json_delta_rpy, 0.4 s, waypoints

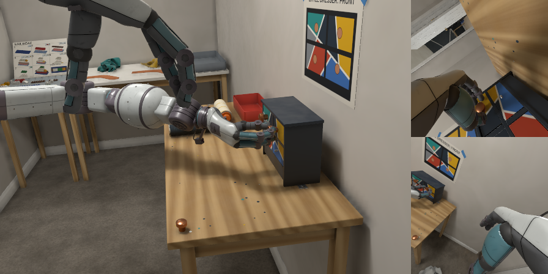R 687 -249 414, 0 0 -100, 100 0 0, 119, tips 21 -14 152, 30 130 154, 6 130 155. L 994 215 155, 100 1 -1, -1 99 11, 28, tips 21 -34 153, 34 -82 154, 9 -82 154. Base. Camera 749 -716 536, 7 92 -38, 99 -10 -7

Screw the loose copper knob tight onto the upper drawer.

{"right": {"position": {"x": 0.2, "y": 0.0, "z": -0.3}, "thumb": {"thumb_x": -0.1, "thumb_y": 0.0, "thumb_z": 0.0}}, "left": {"position": {"x": 0.1, "y": 2.0, "z": -1.2}, "rotation": {"roll": -26.1, "pitch": -0.8, "yaw": 0.3}, "thumb": {"thumb_x": -0.1, "thumb_y": 0.9, "thumb_z": 0.0}, "index": {"index_x": 0.0, "index_y": -0.1, "index_z": 0.0}, "middle": {"middle_x": 0.0, "middle_y": -0.2, "middle_z": 0.0}}, "base": {"forward": 0.0, "left": 0.1, "turn_left": 0.0}}
